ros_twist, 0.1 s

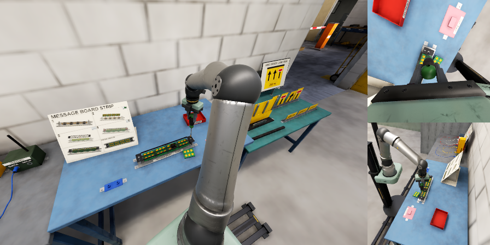R 454 -289 224, 0 -1 -100, -97 -26 1, 31. Base. Camera 0 101 713, 61 -44 -66, -59 -81 0

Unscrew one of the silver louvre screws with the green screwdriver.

twist: {linear: {x: 0.000, y: 0.000, z: 0.051}, angular: {x: 0.00, y: 0.00, z: 0.00}}
gripper: {position: 0.022}
cmd_vel: {linear: {x: 0.000, y: 0.000}, angular: {z: 0.00}}
